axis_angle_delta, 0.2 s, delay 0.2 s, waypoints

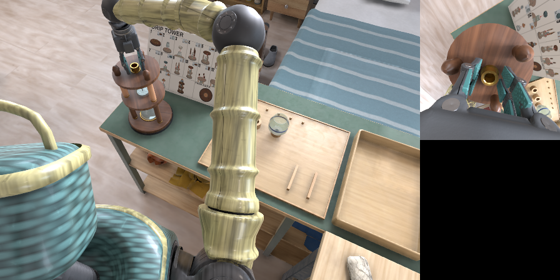R 819 115 325, -1 0 -100, 37 -93 0, 44. Camera 0 -215 1065, 54 3 -84, 3 -100 -2

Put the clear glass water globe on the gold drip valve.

position: 0.0 0.1 0.2; rotation: 0.49 -0.87 0.06 0.3
